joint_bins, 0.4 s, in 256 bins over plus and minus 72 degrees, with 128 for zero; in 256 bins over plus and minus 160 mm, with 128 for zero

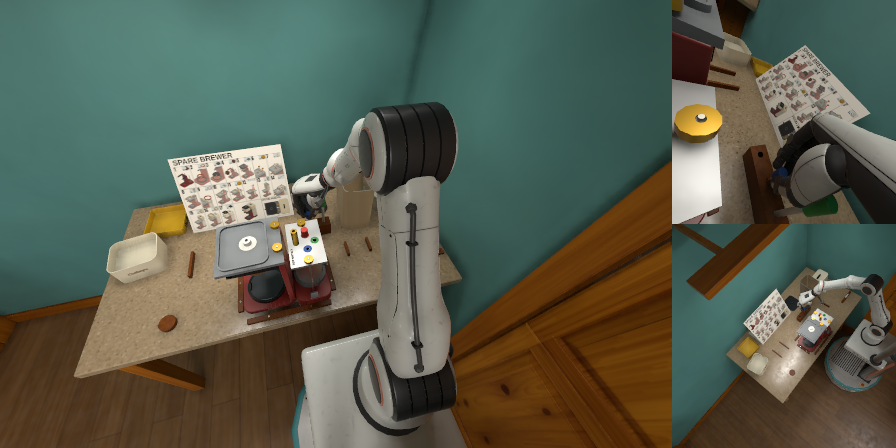R joints 3 27 108 51 37 -107, 655 88 128, 1 1 -100, 70 71 2, 10, tips 22 50 177, 33 81 178, 9 82 179, -14 57 86, -30 57 77. Torso joints 515. Base. Camera 17 138 827, 62 -15 -77, -24 -97 0

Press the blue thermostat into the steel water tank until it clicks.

128 127 128 126 129 130 0 127 128 128 128 128 128 128 128 128 128 128 125 128 129 126 128 128 128 128
